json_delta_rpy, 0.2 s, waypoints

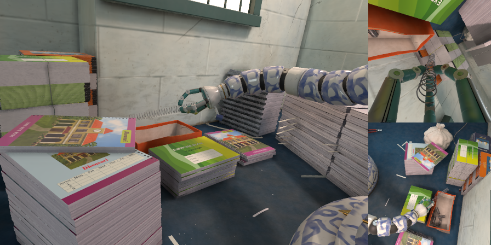R 827 -70 235, 47 76 -44, -22 58 78, 18, tips 0 -18 145, 15 9 146, -13 8 144. Camera 140 490 480, 73 -61 -33, -61 -78 9

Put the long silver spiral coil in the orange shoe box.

{"arm": {"position": {"x": 34.5, "y": -12.3, "z": -11.8}, "rotation": {"roll": 7.6, "pitch": 17.5, "yaw": -7.0}, "grip": 0.02, "thumb": {"thumb_x": 1.0, "thumb_y": 9.8, "thumb_z": -4.3}, "index": {"index_x": -12.2, "index_y": -8.2, "index_z": -7.0}, "middle": {"middle_x": 10.8, "middle_y": -6.2, "middle_z": -6.0}}}
